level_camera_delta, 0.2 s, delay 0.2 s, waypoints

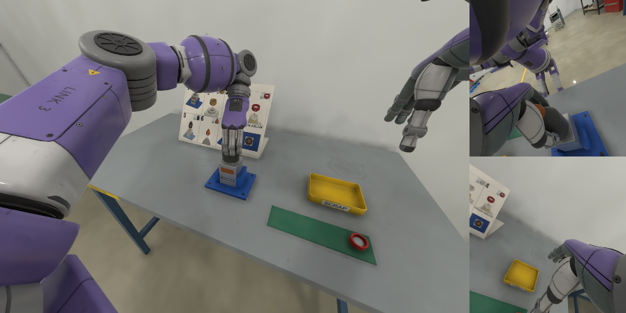R 275 115 237, 0 100 0, 53 0 85, 96, tips 15 -12 123, 21 106 124, 4 106 125, -13 107 122. L -12 254 399, 0 100 1, 13 -1 99, 46, tips 15 -16 124, 21 -78 125, 4 -77 125, -12 -72 122. Base. Camera 1226, 0 59 81, 100 0 0

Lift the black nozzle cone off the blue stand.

R499500500 L500500499500404499486t503472493i499518497m500510498r500502500 B500500500
